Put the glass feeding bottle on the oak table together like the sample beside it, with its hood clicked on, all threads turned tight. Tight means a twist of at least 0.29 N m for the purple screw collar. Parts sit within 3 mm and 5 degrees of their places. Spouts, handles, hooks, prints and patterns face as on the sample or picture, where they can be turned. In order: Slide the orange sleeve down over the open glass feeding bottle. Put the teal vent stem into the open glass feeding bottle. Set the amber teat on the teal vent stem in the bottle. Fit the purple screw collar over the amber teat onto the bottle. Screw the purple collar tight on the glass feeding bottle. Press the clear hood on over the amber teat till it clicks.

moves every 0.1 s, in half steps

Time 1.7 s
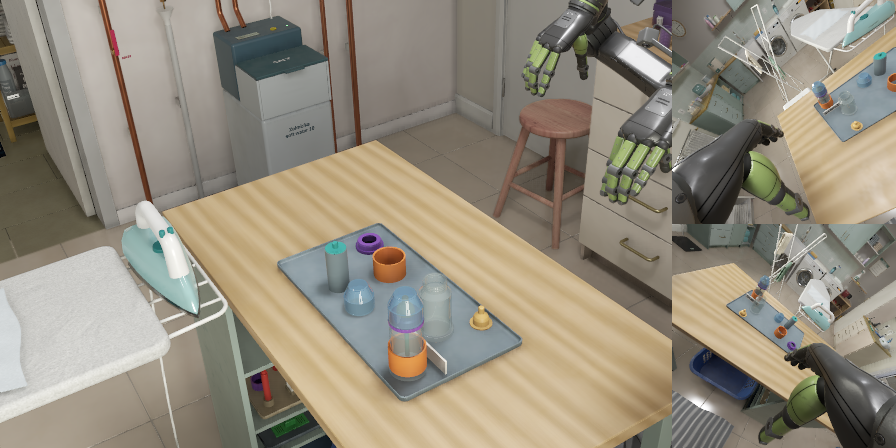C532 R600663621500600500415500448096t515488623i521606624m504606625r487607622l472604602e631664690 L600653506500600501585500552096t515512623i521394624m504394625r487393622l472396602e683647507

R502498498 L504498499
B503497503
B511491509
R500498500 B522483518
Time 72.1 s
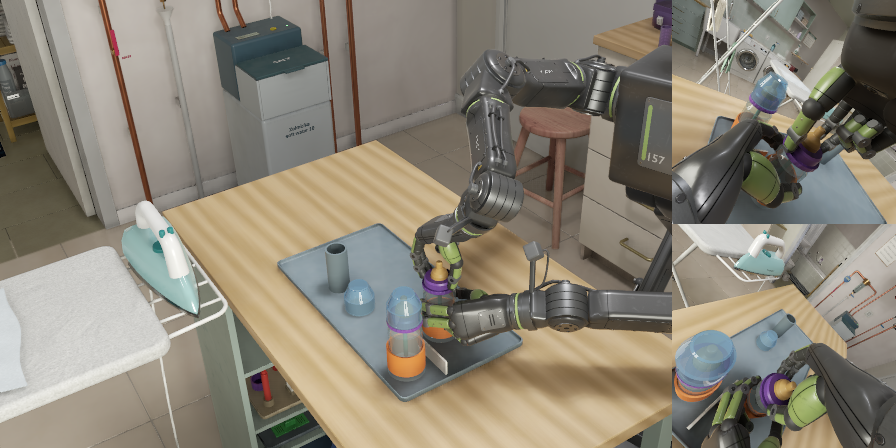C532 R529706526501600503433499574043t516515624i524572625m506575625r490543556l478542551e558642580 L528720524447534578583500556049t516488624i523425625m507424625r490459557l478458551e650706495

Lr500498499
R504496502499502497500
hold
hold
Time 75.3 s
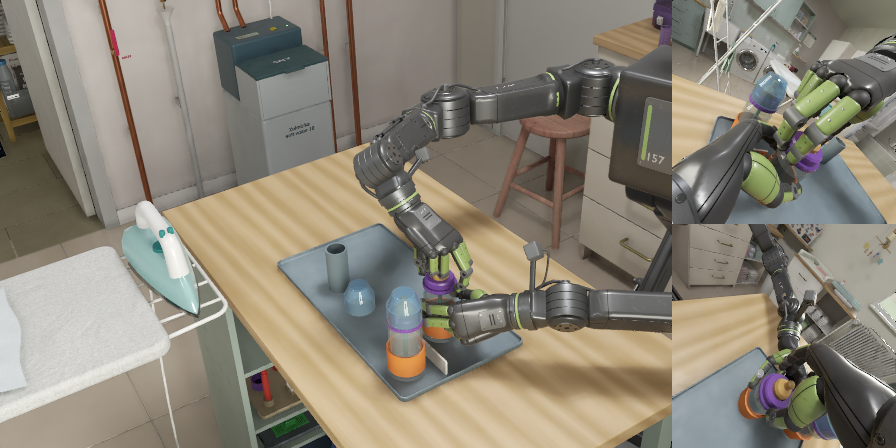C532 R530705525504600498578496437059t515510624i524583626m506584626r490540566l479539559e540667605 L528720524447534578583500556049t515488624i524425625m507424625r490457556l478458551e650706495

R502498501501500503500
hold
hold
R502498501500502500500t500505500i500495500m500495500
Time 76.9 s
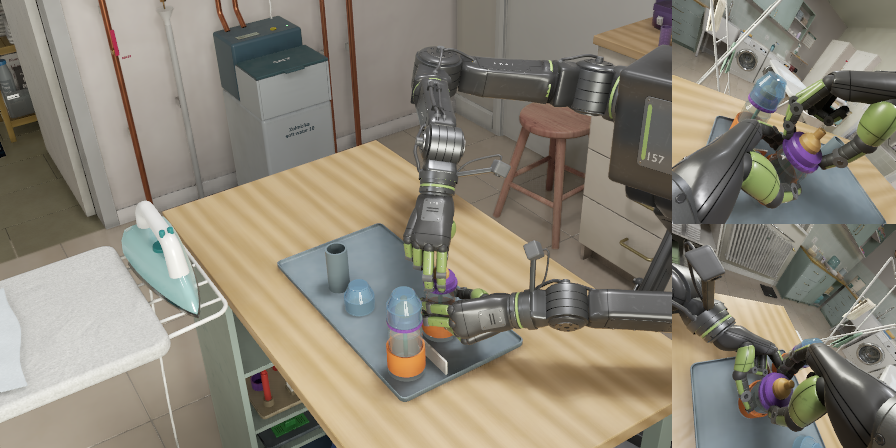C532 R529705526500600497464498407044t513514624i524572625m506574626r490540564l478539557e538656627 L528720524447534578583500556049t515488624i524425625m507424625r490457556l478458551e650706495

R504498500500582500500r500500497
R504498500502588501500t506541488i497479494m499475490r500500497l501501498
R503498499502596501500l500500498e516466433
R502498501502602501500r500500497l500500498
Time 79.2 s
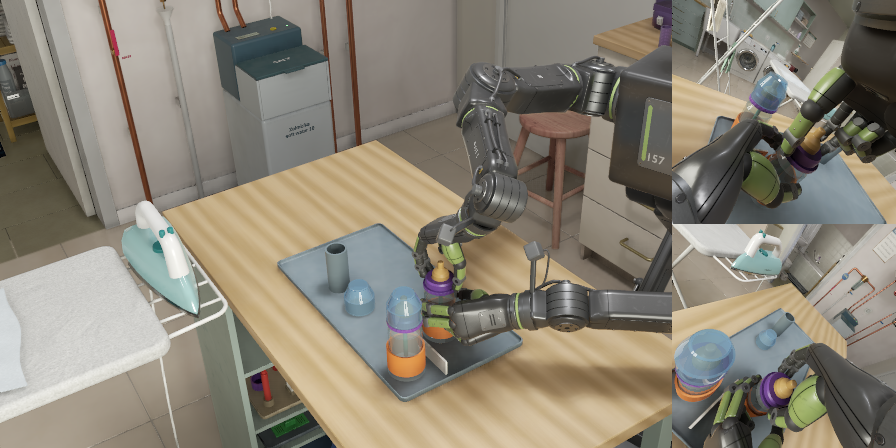C532 R529706526499600502430498572053t513511624i523578626m506579626r490542556l478542551e555648582 L528720524447534578583500556049t515488624i523425625m507424625r490457556l478458551e650706495

R502496501500444500500t501496500i500510499m500508499r500499503l500498503
R502496501500424500500t501500500i500506499m500504499r500499507l501498506
R502496501500410500500i501500500m500499499r500500505l500499503e468478569
R502498501500406500500t501502500i500498500r500500503l501498503
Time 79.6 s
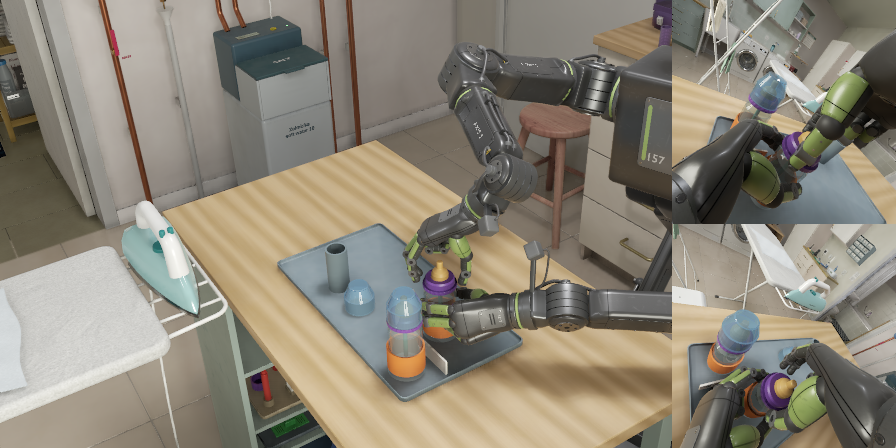C532 R529706526498600501402498519061t514509624i524585625m506584625r490541563l478540556e550643594 L528720524447534578583500556049t516488624i523425625m506424626r490457556l478458551e650706495

R502498501501406498500r500500502l501499503
R503498499501406498500r500500502l501499503e471504583
R503498499498406499500t500501500
R504498502498406499500r500500502l500500502
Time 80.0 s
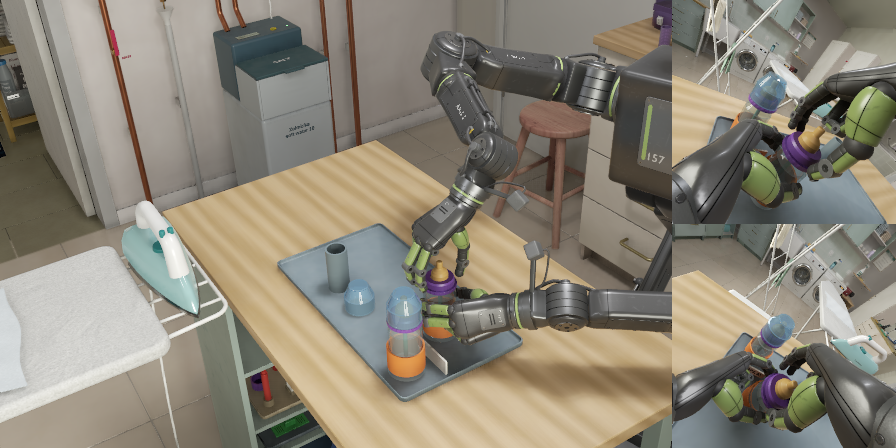C532 R529706525499600499414499450060t515510624i523584625m506584625r490541565l479539559e543644612 L528720524447534578583500556049t516488624i523425625m506424626r490457556l478458551e650706495

R504498502500408500500l500500501e482526568
R502496501500414500500r500499501 Lt503459488
R500498500500420500500
R500498500500422500500
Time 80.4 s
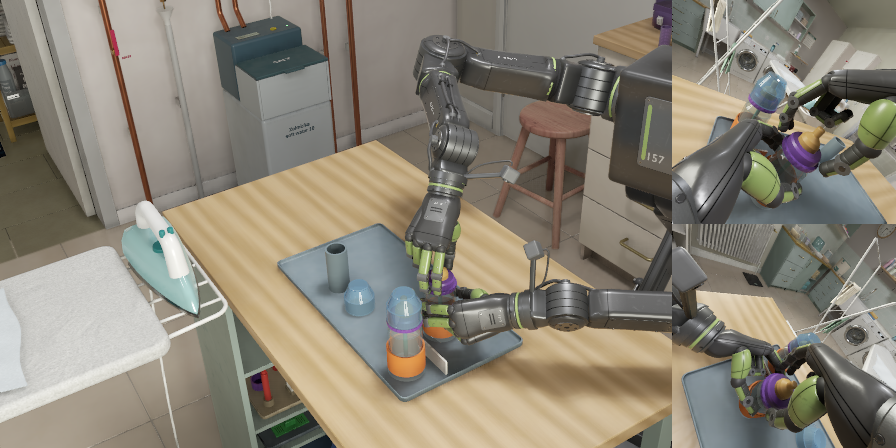C532 R530705526499600499462498408059t515510624i523584625m506584625r490540566l479539559e540650624 L528720524447534578583500556049t516488624i523425625m506424626r490457556l478458551e650706495

R500498500500424500500
R501498498500424500500e490556493
R503498499500420500500e490580478
R504500502500414500500
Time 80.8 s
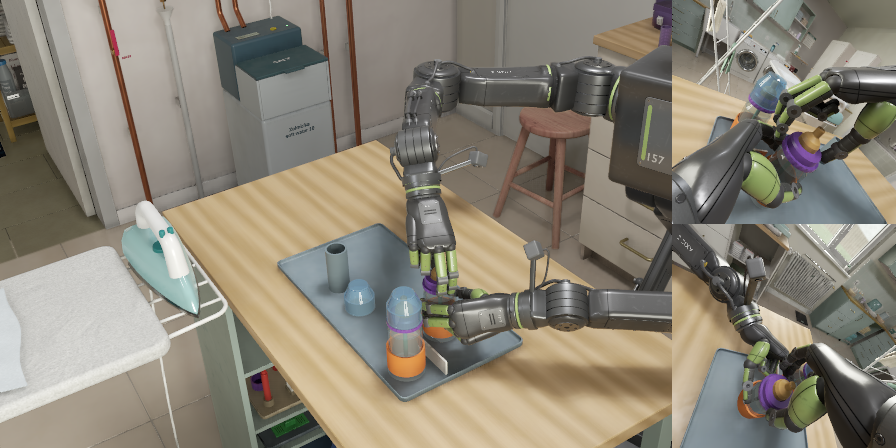C532 R530705525501600498520498402059t515510624i523584625m506584625r490540566l479539559e538662624 L528720524447534578583500556049t516488624i523425625m506424626r490457556l478458551e650706495

R502502501502410501500
R504498500500410500500 Lt502459488
R506498501500424500500
R504496500500444500500
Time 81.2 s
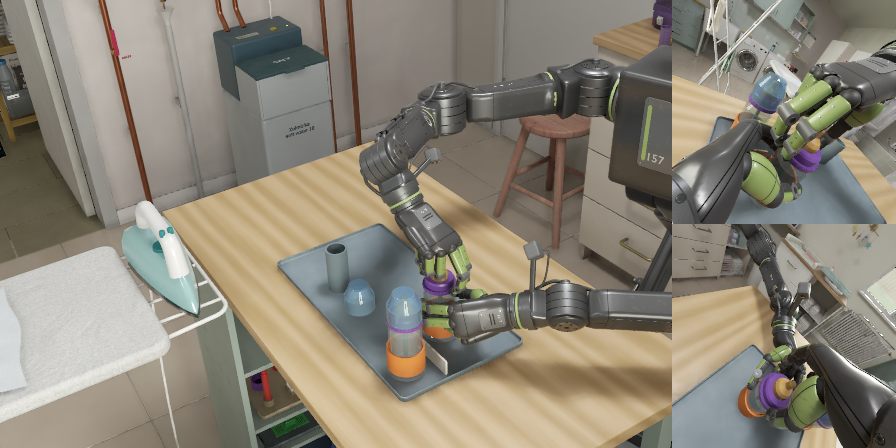C532 R530705525502600498573497431059t515510624i523584625m506584625r490540566l479539559e539668609 L528720524447534578583500556049t515488624i523425625m506424626r490457556l478458551e650706495

R502496501500470500500
hold
hold
hold
hold
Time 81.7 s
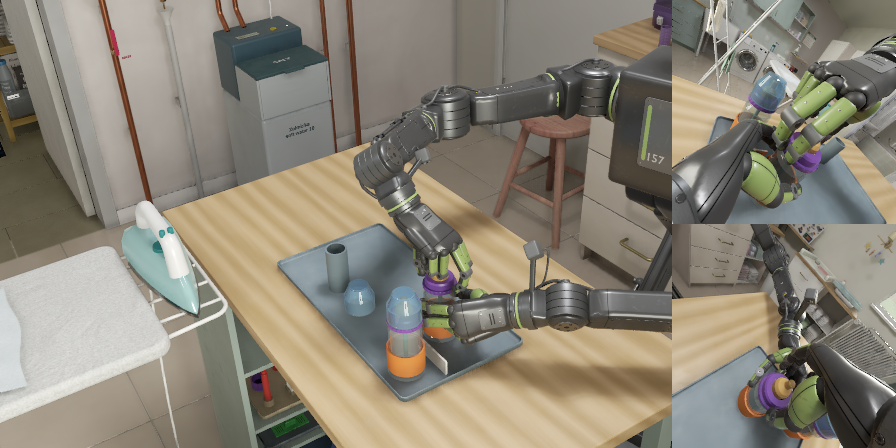C532 R530705525502600498578497437059t515510624i523584625m506584625r490540566l479539559e540668604 L528720524447534578583500556049t515488624i523425625m506424626r490457556l478458551e650706495

hold
hold
R504500502499502502500t500505500i500495500m501496500
R503500503501504503500
R503500503502506501500t500505500i500495500m500495500
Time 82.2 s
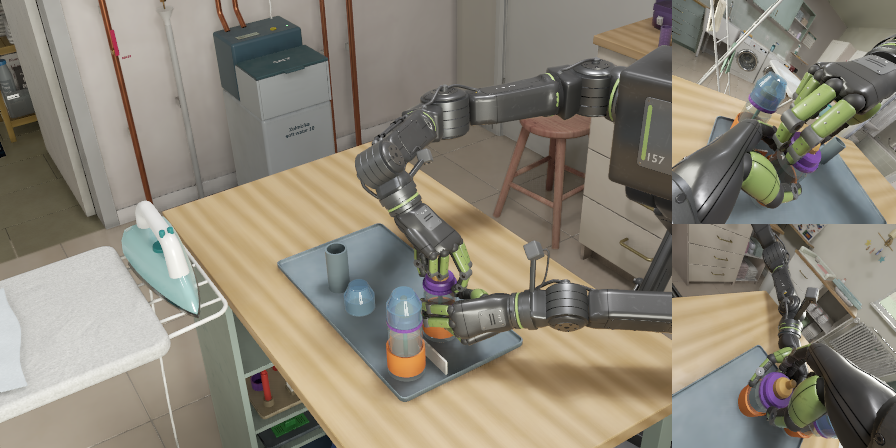C532 R530706526501600498577498436053t515513624i523580625m506581625r490540566l479539559e540668605 L528720524447534578583500556049t515488624i523425625m506424626r490457556l478458551e650706495

R504498502500512500500t500504500i500495500m500496500
R502498501500532500500t500499500i500495500m500496500 Lt502459488m500520493
R502498501500556500500i500495500m500496500
R502498501500576500500i500499500m500496500e488490569
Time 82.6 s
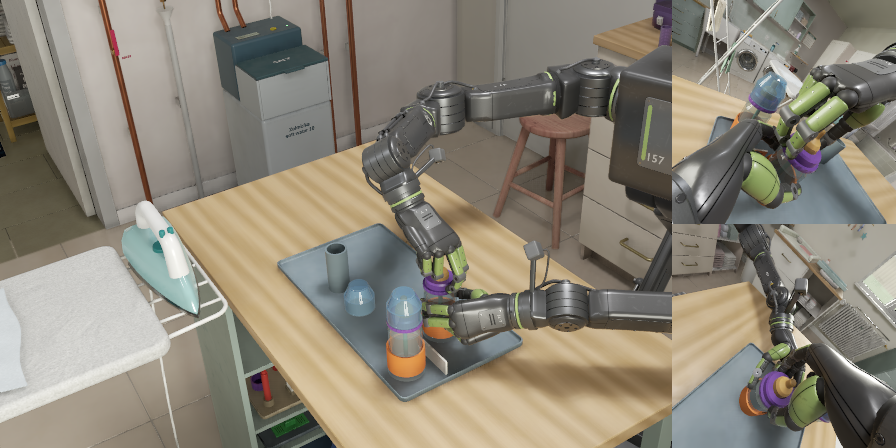C532 R530706526502600499559498420048t514513624i524576625m506576625r490540566l479539559e538668613 L528720524447534578583500556049t515488624i523425625m506424626r490457556l478458551e650706495

R502498501500586500500i500501500m500496500
R502498501500586500500m500499500
R500498500500582500500t501515498i499493499m500494498r500500499l500500499e501470539
R502498501500582500500t503530494i499485497m499487496r500500497l500500497
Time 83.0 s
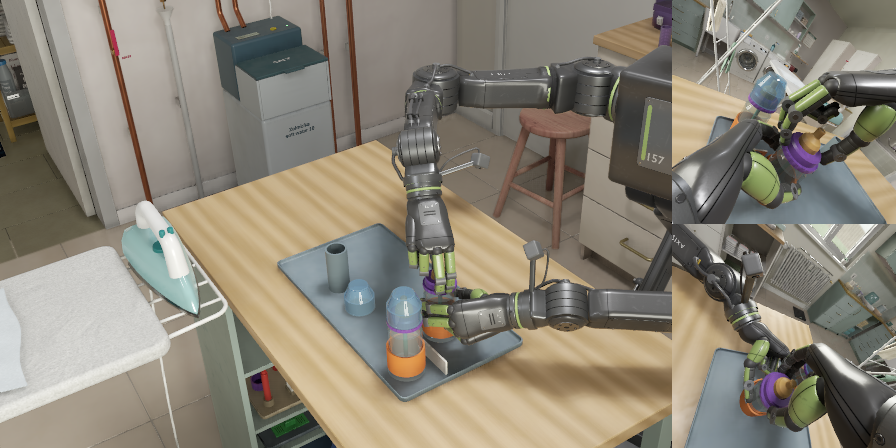C532 R529706526501600499500499400047t514514624i524575625m507576625r490540566l479539559e537663625 L528720524447534578583500556049t514488624i523425625m506424626r490457556l478458551e650706495

R503498499500582500500t504540488i498480495m499481493l501500497
R503498499500584500500m499480493r500500497e502488486
R503498499500588500500t505539488i498480495m499478493r500500497l501501497
R503498499500592500500
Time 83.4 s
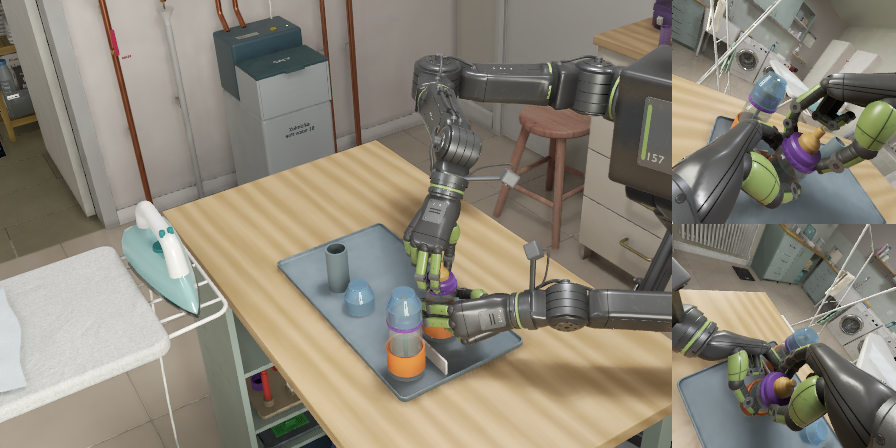C532 R529706526501600499440499420044t514516624i524574625m506576625r490540562l479539556e538659623 L528720524447534578583500556049t514488624i523425625m506424626r490457556l478458551e650706495

R503496499501594498500r500500497
R502498501501594498500r500500497l500500498
R502498501503594499500e520480417
R504498502503594499500e527476411
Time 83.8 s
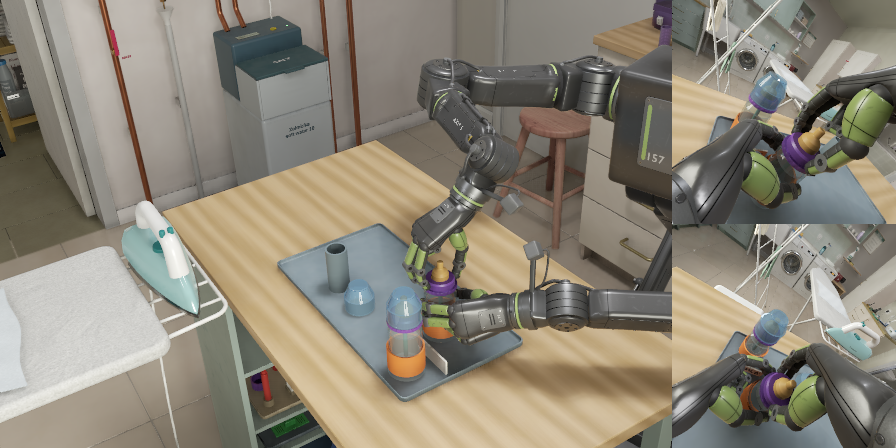C532 R529706526501600499403500477044t513516624i524573625m506575626r491540559l479540553e541655609 L528720524447534578583500556049t514488624i523425625m506424626r490457556l478458551e650706495

R504498502503596499500t506540487r499501498l500501498
R504498502503586499500
R504500502501568498500t512540488m499478492e528494440
R504500502501544498500t516539488r500502499l500501499e524484460
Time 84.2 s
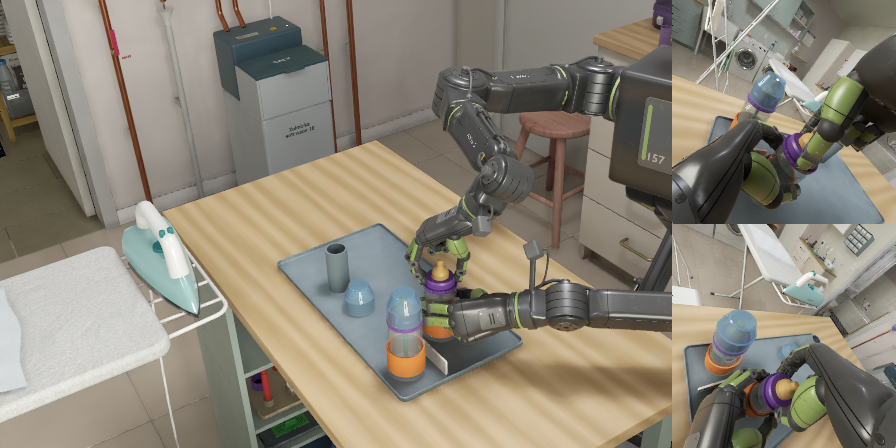C532 R529706526500600499407500538042t503517623i525572625m508576626r490541557l479541551e546653593 L529720525448534578583500555049t513488624i524425626m507423626r490457556l478458551e650706495

R506500502501522498500t520539488m498477491
R504500502
Rt519540487m497476491r500501499
Lt506460489m499521493
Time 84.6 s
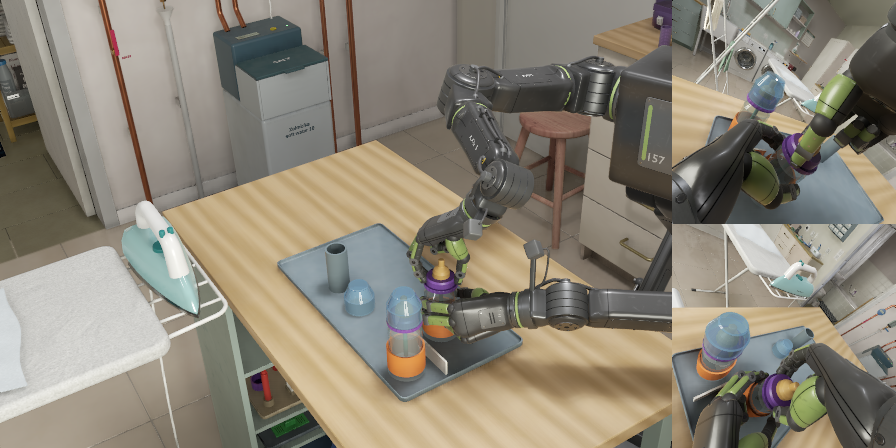C532 R529706526500600500411500545042t507517624i525571625m508576625r490542556l478541551e548652591 L529720525448534579584500555049t512488624i524425626m507423626r490457556l478458551e650706495

hold
Rt519540486
Rt512523496i498490498m498486496
R503498503t501502500i500499500m500499500e503492497
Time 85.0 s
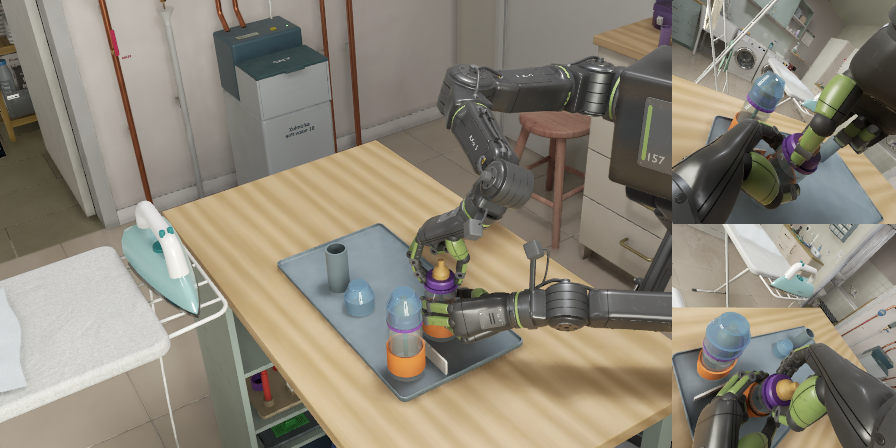C532 R529706526500600500411500545043t508516624i525572625m508576626r490543556l478541551e548652591 L529720525449534579584500555049t513487624i524425626m507423626r490457556l478458551e650706495

Rt499498500i500502500m500502500e505486498 Lt507460489m499522493
Rt500496500i500504500m500504500
R502490501t503491500i499509500m500509500r500499502l500499501
R502474501t506486500i499517500m499513500r500499504l500498505
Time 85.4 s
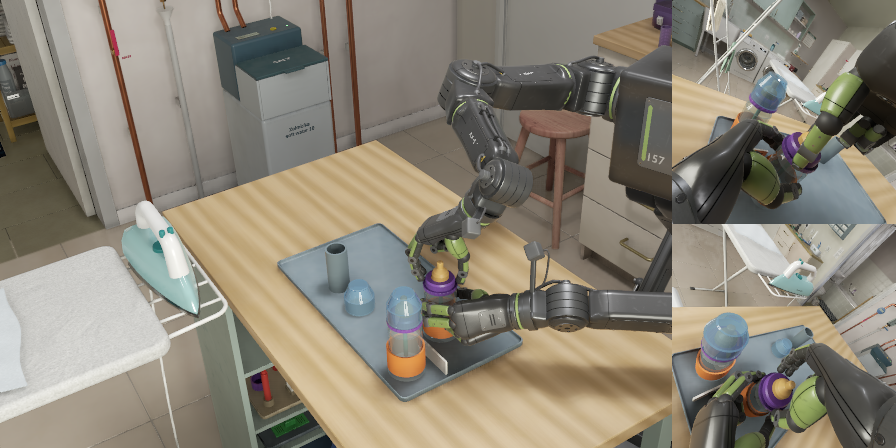C532 R529705526501600500411501546056t508510624i525579625m508583626r490542557l478541551e549650591 L528720524447534578583500556049t516488624i524425626m507424626r490457556l478458551e650706495

R502452501498498499500t506491500i499514500m499508500r500497504l500499504e508470501
R502430501500492500500t505497500i499507500r500499506l501498504e515448504
R493426506500484500500i499500500r500499503l501499504e513446516
R477444514500474500500t501502500r500500503e496468535
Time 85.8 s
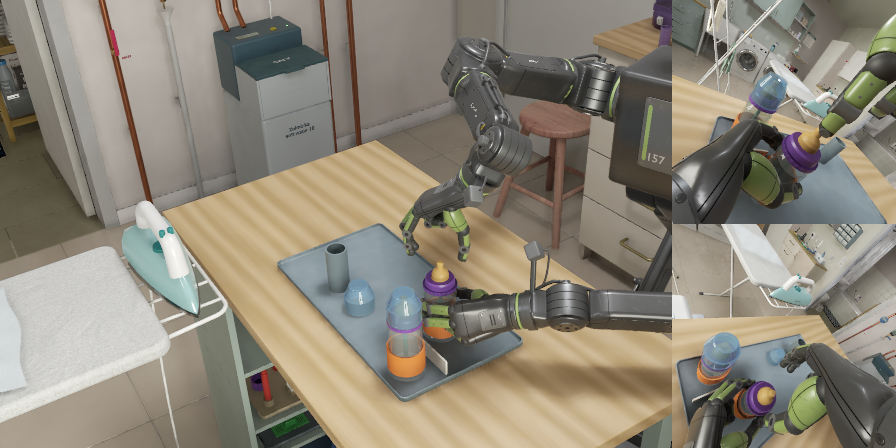C532 R528692527501600500408501538070t514504624i524589625m507589626r490540562l479539557e551640594 L529720524447534578583500556049t516488624i523425626m507424626r490457556l478458551e650706495

R461470525500466500500r500500502l500501503
R452494530500462500500t501501501r500500502l500500502
R452512532500462500500r500500502
R452520530500462500500r500500502
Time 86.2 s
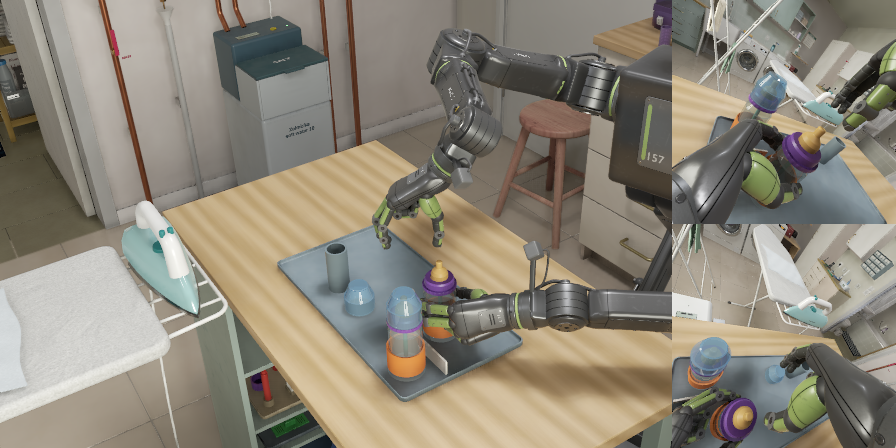C532 R517691533501600500401501510069t515505625i524589625m507589626r490540565l479539559e546640606 L528720524447534578583500556049t516488624i523425626m507424626r490457556l478458551e650706495

R455524529500462500500
R458528528500462500500
R459532526500462500500
R461534525499464502500 Lt503459488m499520493
